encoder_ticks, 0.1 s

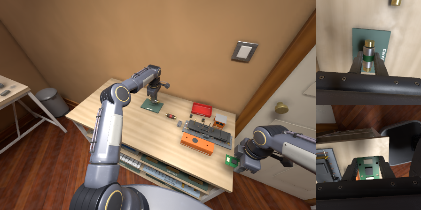R joints 50 7 50 126 -31 54 -59, 325 -258 117, 0 0 -100, -98 19 0, 45. L joints 4 66 19 40 -38 80 -87, 670 201 65, 0 0 -100, -98 17 0, 24. Torso joints 448. Base. Camera 52 20 683, 67 17 -72, 25 -97 0
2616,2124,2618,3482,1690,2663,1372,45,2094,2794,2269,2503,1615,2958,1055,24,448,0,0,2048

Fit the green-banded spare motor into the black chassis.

2617,2124,2618,3482,1691,2663,1371,37,2060,2755,2293,2570,1603,2962,1126,0,448,0,0,2048
